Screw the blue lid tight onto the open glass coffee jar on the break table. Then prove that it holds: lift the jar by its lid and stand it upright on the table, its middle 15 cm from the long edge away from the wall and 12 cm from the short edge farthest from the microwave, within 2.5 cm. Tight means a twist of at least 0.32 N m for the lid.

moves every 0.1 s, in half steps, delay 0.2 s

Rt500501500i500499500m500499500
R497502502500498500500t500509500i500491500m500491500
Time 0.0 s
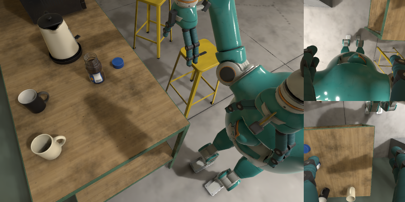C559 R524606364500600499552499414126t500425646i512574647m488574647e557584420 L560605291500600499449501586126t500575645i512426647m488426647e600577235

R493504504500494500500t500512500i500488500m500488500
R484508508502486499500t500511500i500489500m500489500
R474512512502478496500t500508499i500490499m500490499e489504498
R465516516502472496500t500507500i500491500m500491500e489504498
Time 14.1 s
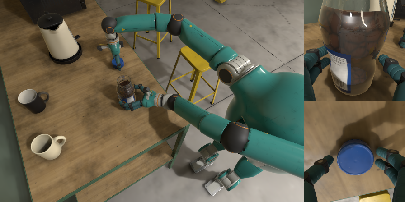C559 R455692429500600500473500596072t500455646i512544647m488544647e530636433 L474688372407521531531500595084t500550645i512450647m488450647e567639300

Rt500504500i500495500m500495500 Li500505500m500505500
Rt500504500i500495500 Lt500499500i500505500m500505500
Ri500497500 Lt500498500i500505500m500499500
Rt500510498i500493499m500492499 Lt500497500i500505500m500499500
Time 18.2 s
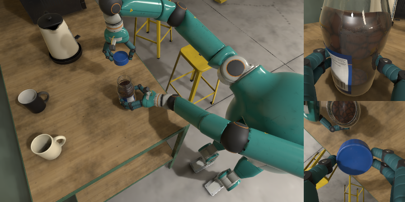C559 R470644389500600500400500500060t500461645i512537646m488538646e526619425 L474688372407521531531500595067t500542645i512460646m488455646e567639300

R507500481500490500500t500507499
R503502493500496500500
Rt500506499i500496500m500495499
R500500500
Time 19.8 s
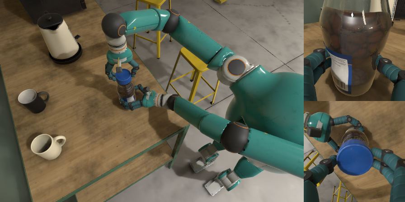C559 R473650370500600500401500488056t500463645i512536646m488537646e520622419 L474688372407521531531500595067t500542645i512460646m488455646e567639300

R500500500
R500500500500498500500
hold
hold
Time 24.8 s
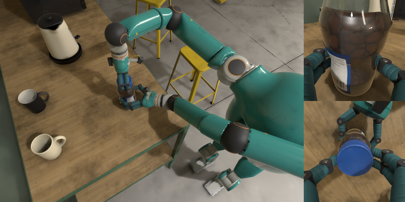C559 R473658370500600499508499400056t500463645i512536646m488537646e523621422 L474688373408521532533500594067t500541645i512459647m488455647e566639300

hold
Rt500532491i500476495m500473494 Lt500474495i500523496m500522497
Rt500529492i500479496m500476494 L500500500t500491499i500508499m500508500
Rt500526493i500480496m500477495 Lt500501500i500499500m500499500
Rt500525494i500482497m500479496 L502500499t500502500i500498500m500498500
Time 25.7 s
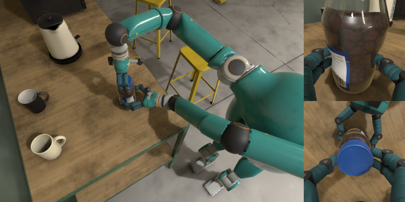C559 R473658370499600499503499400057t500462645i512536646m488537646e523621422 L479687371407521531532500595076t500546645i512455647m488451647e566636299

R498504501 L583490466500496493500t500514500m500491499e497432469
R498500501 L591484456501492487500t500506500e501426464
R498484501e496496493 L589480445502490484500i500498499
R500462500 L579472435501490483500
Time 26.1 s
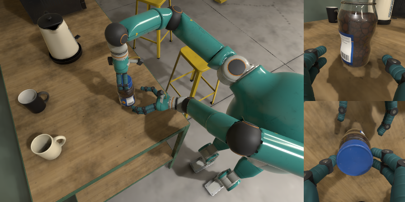C559 R473657370500600499503499400057t500462645i512536646m488537646e523621422 L495685364408525529529498596104t500561645i512441647m488440647e566621292

R506434494500496500500 L568466425501490480500
R515424486502492499500 L563464417503488479500
R533430469503488501500e491476479 L558462413503488479500e521432425
R551454453501484502500e500468486 L554462413501490480500e528434425
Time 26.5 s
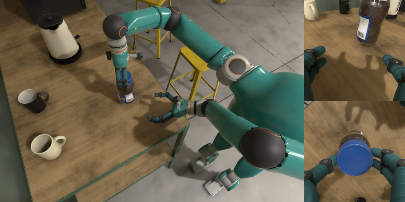C559 R475644368500600500507500400057t500462646i512536647m488537646e520619419 L512677346410539521520493598104t500561645i512440646m488440646e568606278

R561476444500482500500e501478490 L555462415501490480500e534438423
R566494441501482497500 L555464415503490479500e542442421
R567500438502482499500 L554462413504490481500e551442417
R565506439500484500500 L552464414503490482500e555452415
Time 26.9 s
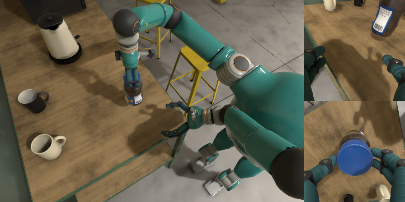C559 R487640358500600501519501402057t500462646i512536647m488537646e520615416 L522670329415549516513490599104t500561645i512440646m488440646e575592261

R556524450499486498500 L548466424503490482500e547474410
R543544463499486498500 L543470434501492483500e544486417
R521550481 L529480453501494487500
R507542493 L518490472502496492500
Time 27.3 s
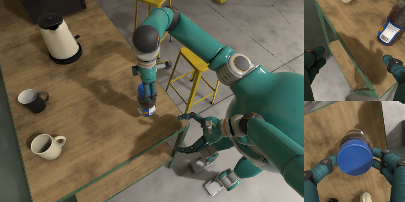C559 R500648346500600501531501405057t500462646i512536647m488537646e518615413 L533662310421560511504487599104t500561645i512440646m488440646e586585243

R500522500 L507494488
R498508501500498500500
hold
hold
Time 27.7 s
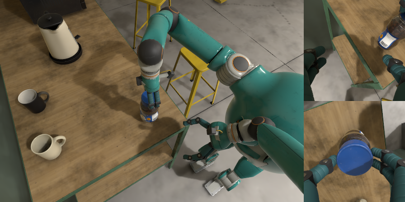C559 R500652346500600501531501405057t500462646i512536647m488537646e518616414 L534661308422562511503486599104t500561645i512440646m488440646e589584238

hold
hold
hold
R502504499
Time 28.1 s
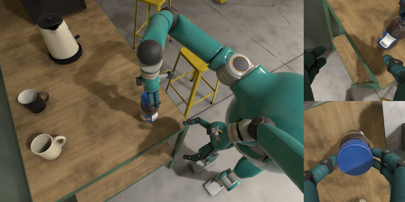C559 R500652346500600501531501405057t500462646i512536647m488537646e518617414 L534661308422562511503487599104t500561645i512440646m488440646e589584239

R502512499
R501516502
R500514500
R500510500
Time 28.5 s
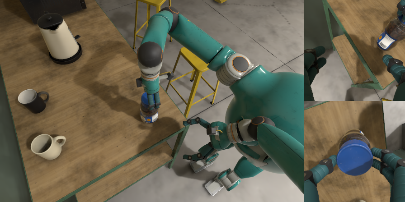C559 R500656346500600501531501405057t500462646i512536647m488537646e518617415 L534661308422562511503487599104t500561645i512440646m488440646e589584239

R500508500
R500504500
R500502500
hold
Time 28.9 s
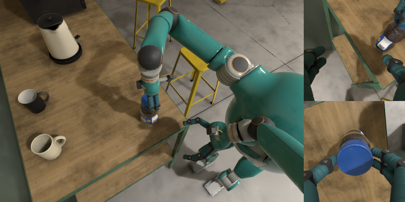C559 R500657346500600501531501405057t500462646i512536647m488537646e518618415 L534661308422562511503487599104t500561645i512440646m488440646e589584239

hold
R502504499t500516497i500488498m500486498
R502502499t500506500i500496500m500495500
Rt500499500i500501500m500501500
R499500498t500498500i500502500m500502500
R499492498t500498500i500504500m500504500
R500480500t500497500i500505500m500505500
R501460502t500488499i500512500m500512500
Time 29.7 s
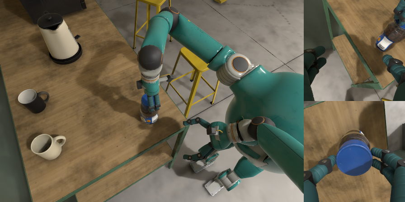C559 R500657346500600501531501405061t500459646i512537647m488538646e518618415 L534661308423562511503487599104t500561645i512440646m488440646e589584239

R502444503t500481499i500516500m500515500
R508434512t500485499
R511430524t500494500
R512436530500502500500e515478509
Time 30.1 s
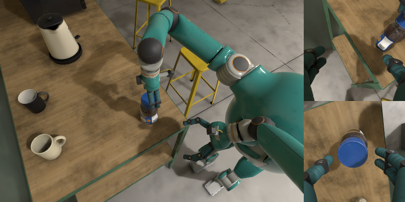C559 R501645347500600501531501405093t500443645i512553647m488553647e518615414 L534661308422562511503487599104t500561645i512440646m488440646e589584239

R515446531e526466514
R512464523t500501500e526468514
R508478516e518480510
R503488508e509488503 L500498500
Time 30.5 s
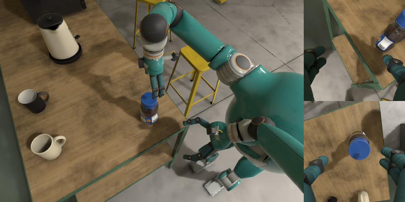C559 R504634353500600501531501405095t500443645i512555647m488555646e522609416 L534661308423562511503487599104t500561645i512440646m488440646e589584239

hold
hold
hold
hold
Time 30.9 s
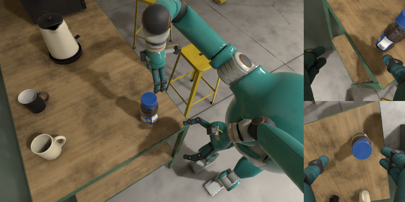C559 R504632354500600501531501405094t500444645i512555647m488555646e524608417 L534661308422562511503487599104t500561645i512440646m488440646e589584239

hold
hold
hold
hold
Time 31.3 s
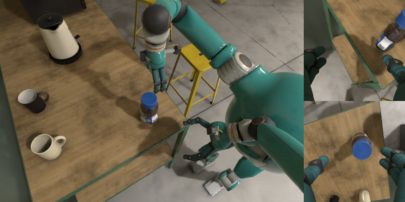C559 R504632354500600501531501405094t500444645i512555647m488555646e524608417 L534661308422562511503487599104t500561645i512440646m488440646e589584239

hold
hold
hold
hold
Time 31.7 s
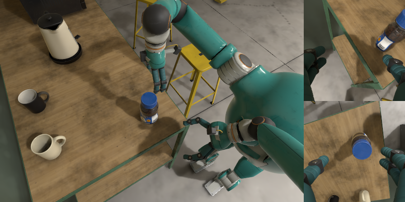C559 R504632354500600501531501405094t500444645i512555647m488555646e524608417 L534661308422562511503487599104t500561645i512440646m488440646e589584239

done
